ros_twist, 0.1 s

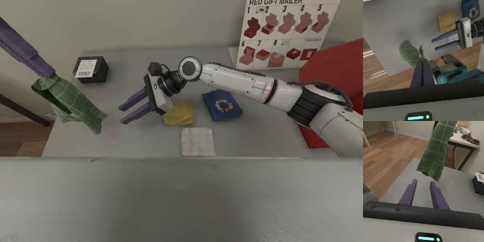R 379 188 152, -25 83 -50, 96 29 1, 40. L 391 312 327, -15 -27 -95, -4 -96 28, 2. Base. Head 0 62. Camera 134 0 566, 47 0 -88, 0 -100 0

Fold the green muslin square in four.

right_twist: {linear: {x: 0.017, y: 0.004, z: 0.001}, angular: {x: -0.04, y: -0.04, z: 0.19}}
right_gripper: {position: 0.040}
left_twist: {linear: {x: -0.005, y: -0.004, z: -0.005}, angular: {x: 0.00, y: 0.00, z: -0.21}}
left_gripper: {position: 0.001}
cmd_vel: {linear: {x: 0.000, y: 0.000}, angular: {z: 0.00}}
head: {pan: 0.00, tilt: 0.00}
